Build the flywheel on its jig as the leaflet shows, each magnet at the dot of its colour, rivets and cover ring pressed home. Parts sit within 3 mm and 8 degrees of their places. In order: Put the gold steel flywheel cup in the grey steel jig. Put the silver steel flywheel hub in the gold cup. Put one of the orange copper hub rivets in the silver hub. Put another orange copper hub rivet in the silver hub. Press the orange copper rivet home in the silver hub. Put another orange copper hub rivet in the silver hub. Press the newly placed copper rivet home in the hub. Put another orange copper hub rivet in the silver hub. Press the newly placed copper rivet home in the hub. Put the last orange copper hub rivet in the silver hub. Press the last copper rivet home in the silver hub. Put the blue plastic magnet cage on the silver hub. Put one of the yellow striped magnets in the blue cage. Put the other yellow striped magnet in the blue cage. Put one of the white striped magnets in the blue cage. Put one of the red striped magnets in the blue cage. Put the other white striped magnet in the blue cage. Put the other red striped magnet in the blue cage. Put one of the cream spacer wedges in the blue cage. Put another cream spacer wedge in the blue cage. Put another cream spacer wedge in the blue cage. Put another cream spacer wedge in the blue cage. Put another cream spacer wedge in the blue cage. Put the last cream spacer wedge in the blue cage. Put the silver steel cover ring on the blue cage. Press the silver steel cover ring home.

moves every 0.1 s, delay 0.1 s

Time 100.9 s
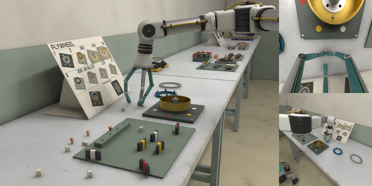C515 R499583535489599495420489441028t500491700i508505699m463522700e597498516

R501493499
R501494499
hold
hold
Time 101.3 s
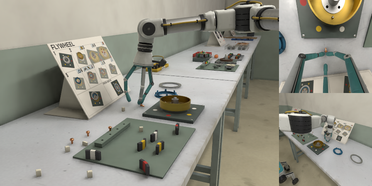C515 R499581535489599495420489441028t500491700i507505699m463522700e597498516

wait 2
Rt500497500i504502500
hold
Rt500497500
hold
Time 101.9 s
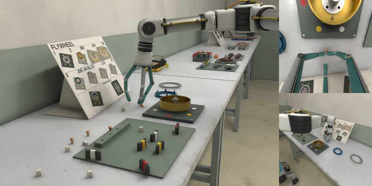C515 R499581535489599495420489441032t500488700i511507699m463522700e597498516

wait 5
R500499498
R500501498
R500502498
R501503499
R501503499
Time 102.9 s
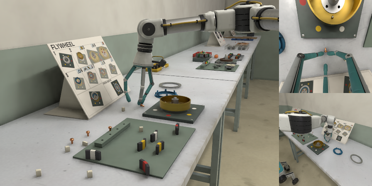C515 R499582535489599495420488441033t500487700i511507699m463522700e597498516

R501502499
R501501498
hold
hold
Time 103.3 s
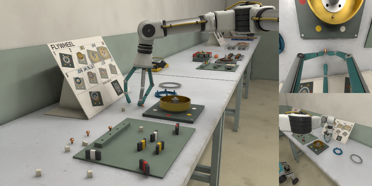C515 R499583535489599495420488441033t500487700i511507699m463522700e597499516

hold
R501499499
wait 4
R500499499
hold
hold
R501499498
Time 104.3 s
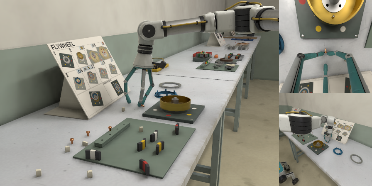C515 R499583535489599495420489441033t500487700i511507699m463522700e597499516

Rt500499500
hold
Rt500499499
Rt500499499
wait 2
Rt500500501
R500499499
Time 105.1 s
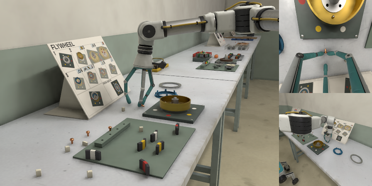C515 R499583535489599495420489441034t500486699i511507699m463522700e597499516

hold
Rt500501500
hold
Rt500501500
